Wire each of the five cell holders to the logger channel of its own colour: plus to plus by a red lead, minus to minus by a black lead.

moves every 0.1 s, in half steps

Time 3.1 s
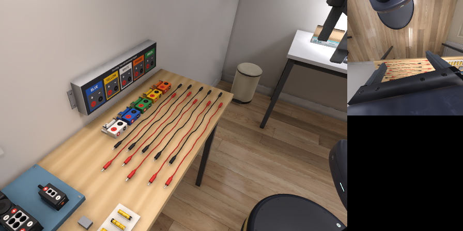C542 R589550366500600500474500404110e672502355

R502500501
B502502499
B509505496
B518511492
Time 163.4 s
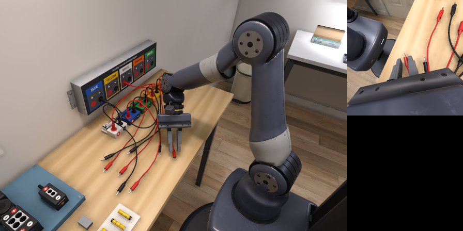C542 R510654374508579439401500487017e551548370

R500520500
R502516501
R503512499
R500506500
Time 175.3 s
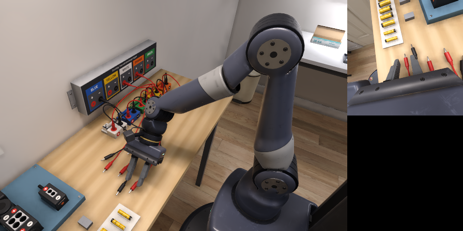C542 R479652340472579446412500547030e551544354

R500502500
hold
hold
R502500501499502502487
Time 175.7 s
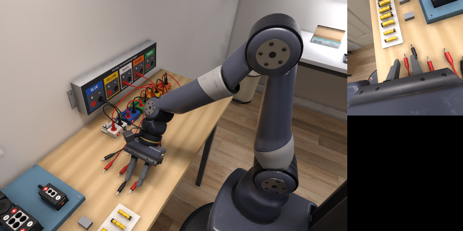C542 R479652340471579446412500547029e551544354

R503508502499504502500
R503516502502506501500
R502518501
R503516499
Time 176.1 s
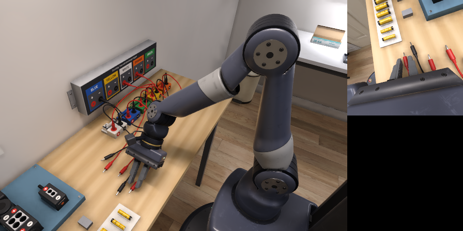C542 R480655341469579447413500550017e550544354

R502512501
R502508501
R502506501
hold
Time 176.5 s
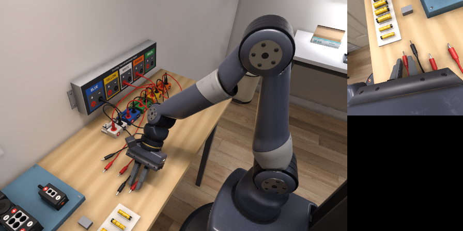C542 R480657341469579447413500550017e548545355

R500500500
R500500500500500500483
hold
hold
hold
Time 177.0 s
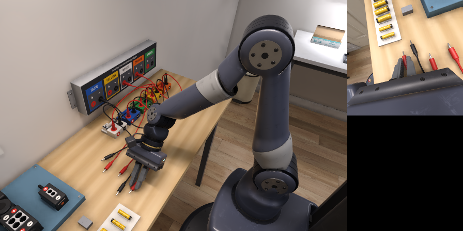C542 R480657341469579447413500550010e548545355

R500498500
R500486500499502502500
R502472501497506501500
R502456501496516500500
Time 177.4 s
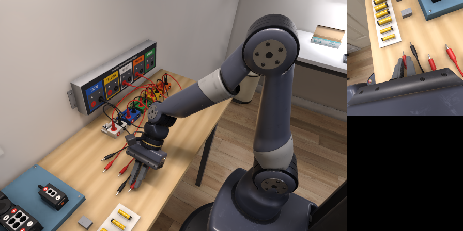C542 R480654341468578447414500551010e551544354

R502444501494524499500
R500434504492528498500
R495430513492532498500
R489430524492534498500
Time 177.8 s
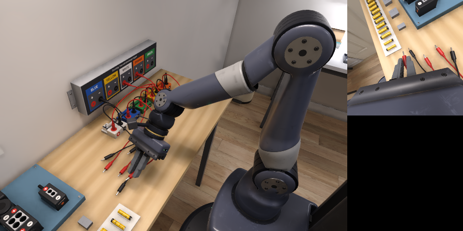C542 R479641342458576451427504568010e564540350

R483436534492536498500
R476446546492536498500
R471458555492534498500
R468468560492534498500
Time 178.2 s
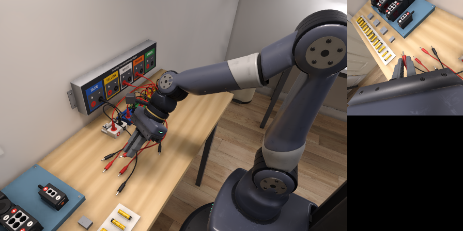C542 R474629351448574459448510585010e570539348

R468476565492536498500
R467478567491536500500
R466480566491534500500
R466480566492534498500
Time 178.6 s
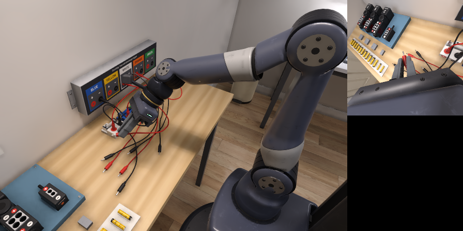C542 R467624365439573468472517594010e568540350

R467480567492536498500
R468480565492534498500
R467480567492534498500
R467480567492536498500
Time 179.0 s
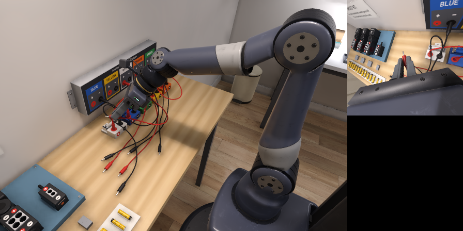C542 R459620380434573480497524597010e564541353

R466484566494536499500
R466492566494534499500
R467504564492536498500
R470528550492536498500
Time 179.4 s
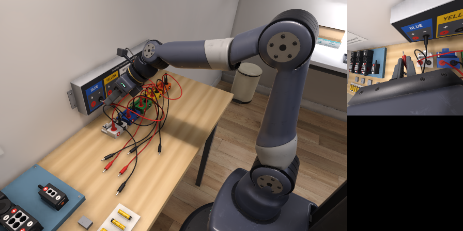C542 R451618394432573494524529593010e558542357

R474548534492534498500
R479550521494528499500
R484542512496522500500
R483528509497514501500
